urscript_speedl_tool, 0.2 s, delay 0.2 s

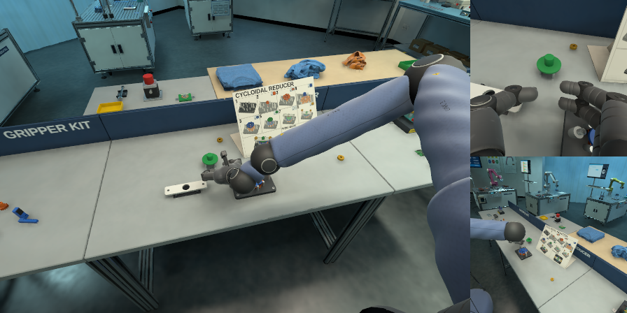R -67 670 613, -34 60 73, 91 2 41, 33, tips 0 -29 158, 15 27 160, -15 27 160. Base. Head -13 44. Camera 748, 0 70 71, 100 0 0

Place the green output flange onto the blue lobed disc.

speedl(in_tool([0.066, -0.005, 0.046, -0.05, -0.64, 0.27]), a=5)
rq_move(199)
set_thumb([0.000, 0.000, 0.000])
set_index([0.000, 0.000, 0.000])
set_middle([0.000, 0.000, 0.000])
set_base([0.000, 0.000, 0.00])
set_head([0.00, 0.00])
